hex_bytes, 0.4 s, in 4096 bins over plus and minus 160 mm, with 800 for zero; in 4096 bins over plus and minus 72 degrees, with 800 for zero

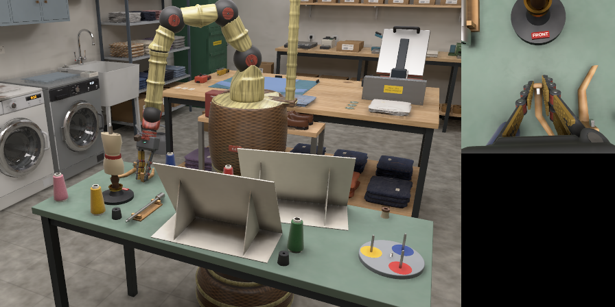R -383 775 1782, -15 94 -32, -91 0 42, 19. Base. Camera 805, 0 35 94, 100 -1 0

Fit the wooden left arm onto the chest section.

8327926E984A7FF72FEE7800800800
